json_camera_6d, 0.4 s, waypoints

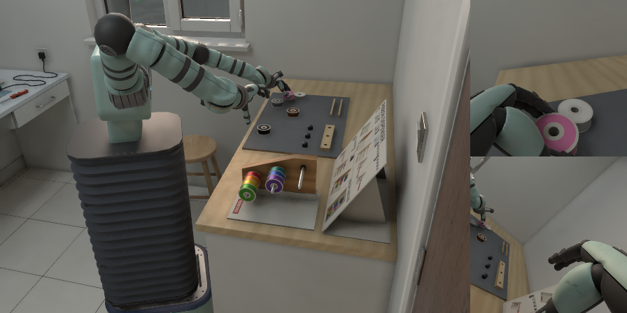R 61 -141 1291, 34 53 78, 50 -80 33, 81, tips 13 -10 103, 18 89 104, 3 90 105. L 252 -299 2113, 69 66 30, -12 52 -85, 50, tips 13 -8 105, 18 -69 105, 3 -71 105. Base. Camera 875, -5 -86 -51
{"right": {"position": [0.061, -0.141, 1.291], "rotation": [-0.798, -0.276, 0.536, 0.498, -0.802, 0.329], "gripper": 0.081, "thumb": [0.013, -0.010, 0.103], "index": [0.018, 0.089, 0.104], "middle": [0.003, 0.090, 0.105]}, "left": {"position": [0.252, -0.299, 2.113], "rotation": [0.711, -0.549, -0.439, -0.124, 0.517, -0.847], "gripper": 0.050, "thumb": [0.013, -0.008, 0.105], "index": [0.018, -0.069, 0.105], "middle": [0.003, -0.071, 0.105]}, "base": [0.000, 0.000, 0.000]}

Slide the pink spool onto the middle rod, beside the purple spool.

{"right": {"position": [0.061, -0.141, 1.291], "rotation": [-0.798, -0.277, 0.536, 0.498, -0.803, 0.328], "gripper": 0.081, "thumb": [0.013, -0.010, 0.103], "index": [0.018, 0.089, 0.104], "middle": [0.003, 0.090, 0.105]}, "left": {"position": [0.241, -0.337, 2.038], "rotation": [0.773, -0.352, -0.528, -0.254, 0.591, -0.766], "gripper": 0.035, "thumb": [0.014, -0.021, 0.103], "index": [0.017, -0.059, 0.104], "middle": [0.003, -0.065, 0.104]}, "base": [0.000, 0.000, 0.000]}
